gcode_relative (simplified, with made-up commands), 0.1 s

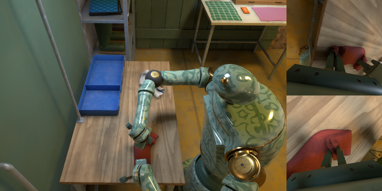R 453 -34 828, -19 -36 -91, -41 -81 41, 16. L 482 127 819, 5 -46 -88, 10 -88 47, 6. Base. Camera 474 552 1796, 0 -69 -72, -100 -1 1

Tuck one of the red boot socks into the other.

T1 G91 G1 X0.0 Y0.0 Z0.0 A0.0 B0.0 C0.0 S27.9
T2 G91 G1 X0.0 Y0.0 Z0.0 A0.0 B0.0 C0.0 S7.6
